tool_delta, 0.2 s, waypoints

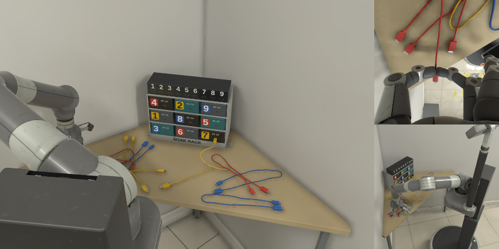R -448 906 999, -8 99 -9, 58 -2 -81, 0, tips 0 -13 157, 30 110 168, 0 8 159, -30 110 168. Base. Camera 955, 0 59 81, 100 1 0

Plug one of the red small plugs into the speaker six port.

R470498499500500503501t500501500i500500500m500498499r500500500 B500500500
